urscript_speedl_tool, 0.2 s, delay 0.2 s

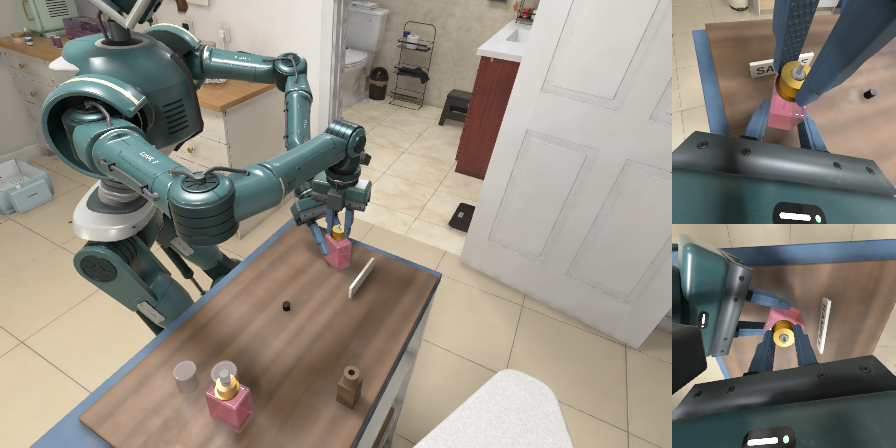R 34 529 689, 0 100 0, 95 0 -32, 26. L 26 590 702, 42 64 -65, -85 2 -53, 38. Base. Camera 637, 3 60 80, 100 -5 0

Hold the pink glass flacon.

speedl(in_tool([0.000, 0.000, 0.000, 0.00, 0.00, 0.00]), a=5) # right
rq_move(166) # right
speedl(in_tool([0.000, 0.000, 0.000, 0.00, 0.00, 0.00]), a=5) # left
rq_move(190) # left
set_base([0.000, 0.000, 0.00])
